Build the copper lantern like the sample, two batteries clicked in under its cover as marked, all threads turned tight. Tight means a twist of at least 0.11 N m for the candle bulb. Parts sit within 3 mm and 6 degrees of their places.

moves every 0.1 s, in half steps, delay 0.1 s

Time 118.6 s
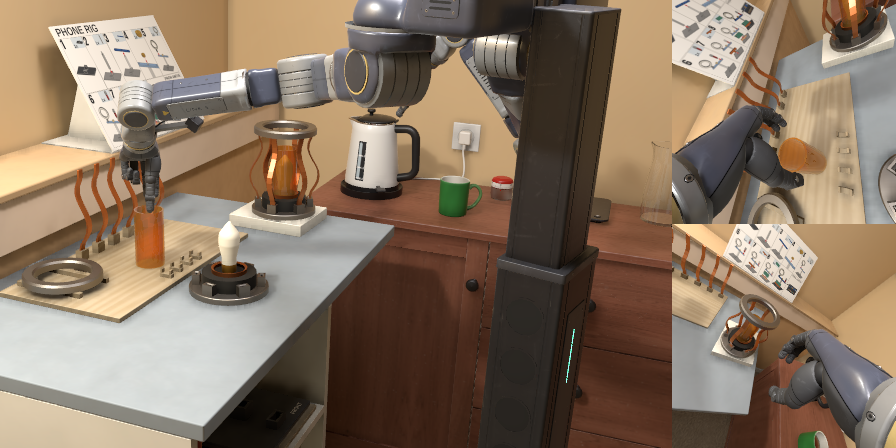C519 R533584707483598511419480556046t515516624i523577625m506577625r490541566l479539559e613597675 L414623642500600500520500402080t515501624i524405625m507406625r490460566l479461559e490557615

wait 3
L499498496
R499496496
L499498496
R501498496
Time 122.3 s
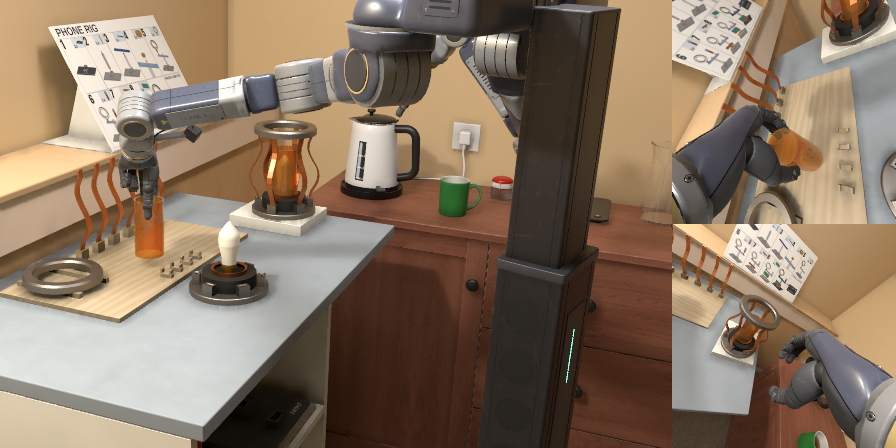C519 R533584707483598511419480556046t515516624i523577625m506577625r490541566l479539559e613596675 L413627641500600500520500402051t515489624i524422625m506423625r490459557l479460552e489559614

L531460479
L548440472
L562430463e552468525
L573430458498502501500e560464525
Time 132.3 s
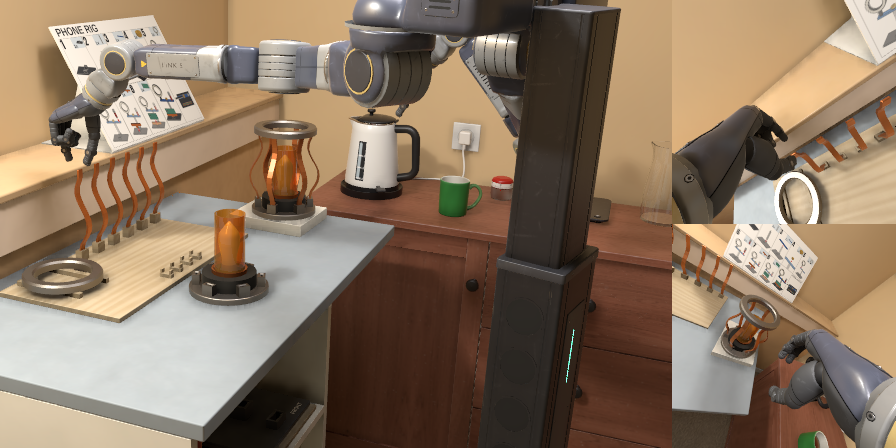C519 R533584707483598511419480556046t515516624i523577625m506577625r490541566l479539559e613596675 L379604642494600502594506465013t515473624i515433625m507457574r490460566l479461560e482551611

L498526494t500496500i500504500
L501514496t500496500i500504500
Lt500496500i501505500
Lt500496500i501505500
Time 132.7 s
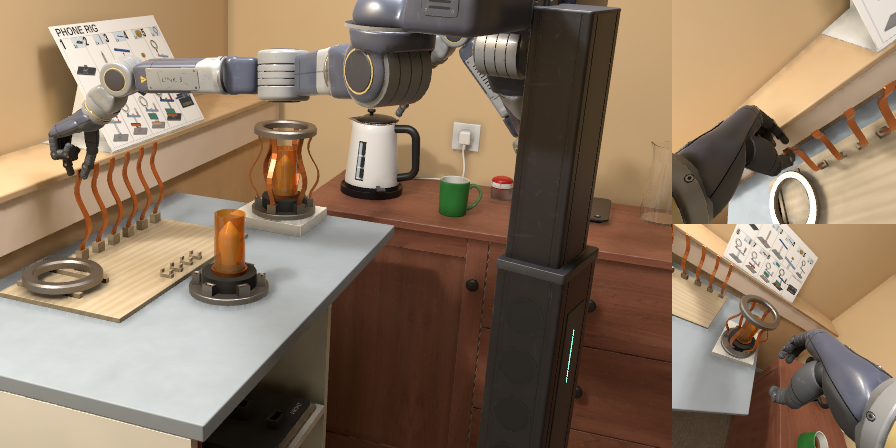C519 R533584707483598511419480556046t515516624i523577625m506577625r490541566l479539559e613596675 L379610641494600503593507464004t515467624i515438625m507457574r490460566l479461560e481555610

Lt500496500i501505500
Lt500496500i500505500
Lt499496500i500505500
Lt499496500i500505500
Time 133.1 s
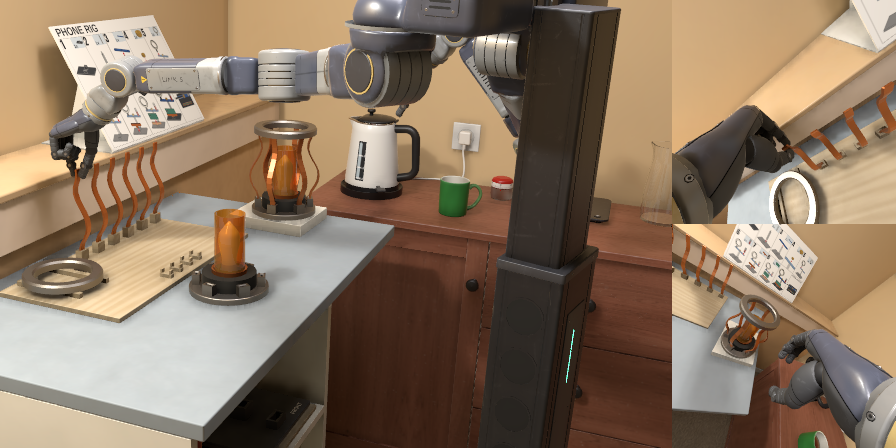C519 R533584707483598511419480556046t515516624i523577625m506577625r490541566l479539559e613596675 L379610641494600503593507464000t515462624i516444626m507457574r490460566l479461560e481555611

L501500496t500497499i500503499
Lt501493497i501507497m500500497r500500497l500500498
Ll501500497
Lt501491497i501509497m500500497r500500497
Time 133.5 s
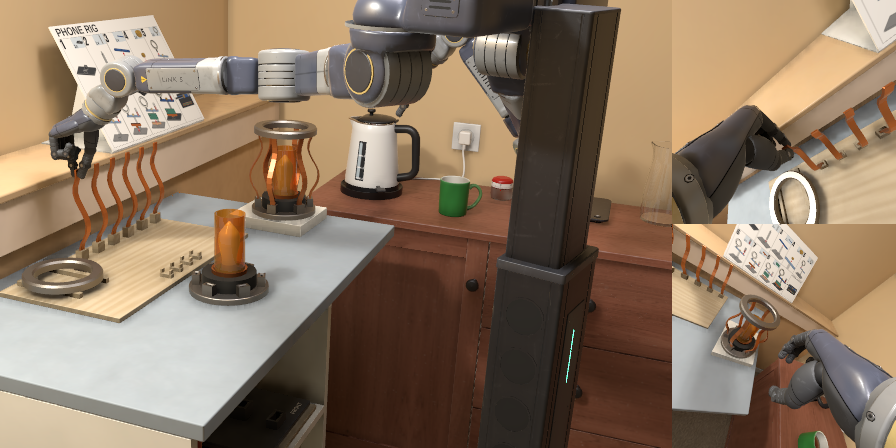C519 R533584707483598511419480556046t515516624i523577625m506577625r490541566l479539559e613596675 L379610641494600503593507464000t515461624i516446626m507457574r490460566l479461559e481555610

Lt501492498m500500497r500500497l501499497
L501490497m500500497r500500497
L501474497m500500497r500500497l500500498e494482502
L501462497m500500497r500500497l500500498
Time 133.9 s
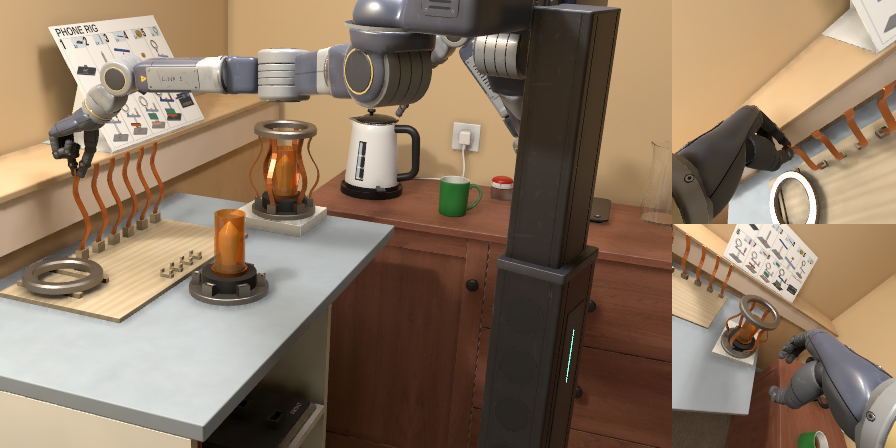C519 R533584707483598511419480556046t515516624i523577625m506577625r490541566l479539559e613596675 L379609641494600503593507464000t515461624i516446626m507456569r490460561l479460555e481554611

L503462497
L503472495m500500497r500499498l500499498
L501486496
hold
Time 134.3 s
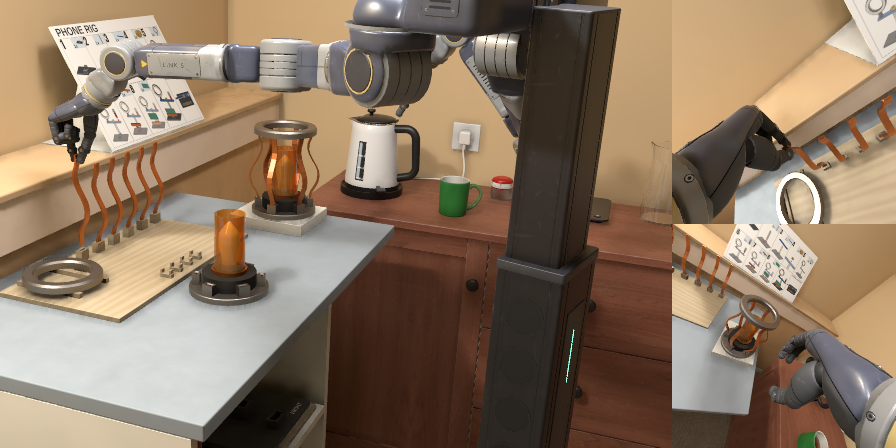C519 R533584707483598511419480556046t515516624i523577625m506577625r490541566l479539559e613596675 L379602641493600503593507464000t515461624i516446626m507456566r490459558l479460553e482550612

Lm500499499r499499499l500499500
L501500497
hold
hold
